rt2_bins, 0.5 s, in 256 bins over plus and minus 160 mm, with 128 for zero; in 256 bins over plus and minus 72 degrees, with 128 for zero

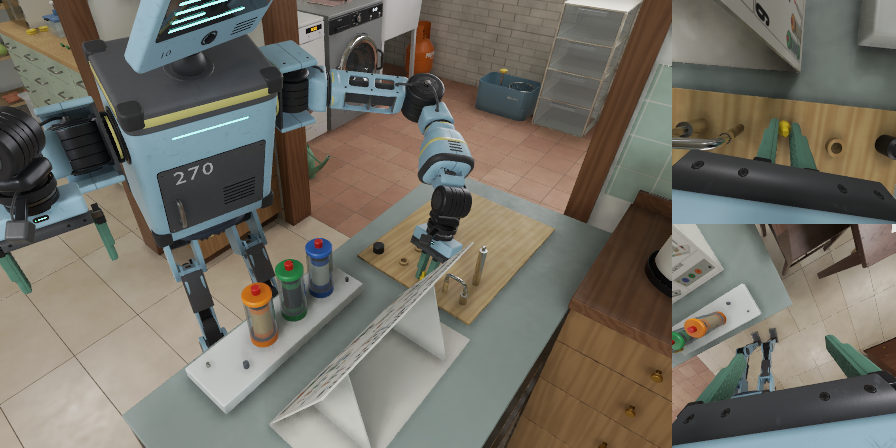R 391 -331 1184, 0 0 -100, 0 -100 0, 110. L 484 343 844, 3 -29 -96, -100 -9 0, 16. Base. Camera 1023 -263 1650, -65 42 -63, 56 83 -2

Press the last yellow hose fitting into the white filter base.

0 128 128 128 128 128 128 0 102 80 154 128 129 122 238 128 128 128
